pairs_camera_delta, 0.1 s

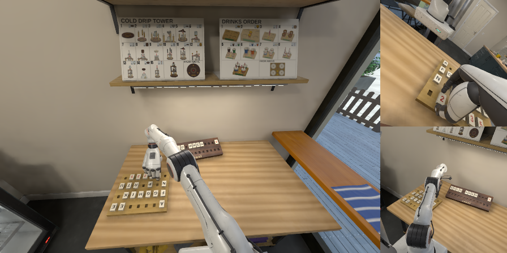R -212 324 880, 0 83 55, 7 55 -83, 21, tips 22 38 176, 22 97 178, 9 62 104, -14 57 93, -30 56 84. Base. Camera 805, 0 -82 -57

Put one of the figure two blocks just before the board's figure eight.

position x=+0 y=+2 z=+1 rotation rx=+0.1 ry=-0.1 rz=+0.0 grip=+4 thumb thumb_x=+0 thumb_y=-4 thumb_z=+1 index index_x=+0 index_y=+1 index_z=+0 middle middle_x=+0 middle_y=+0 middle_z=+2 ring ring_x=+0 ring_y=+0 ring_z=+1 little little_x=+1 little_y=+0 little_z=+1 | base forward=+0 left=+0 turn_left=+0.0
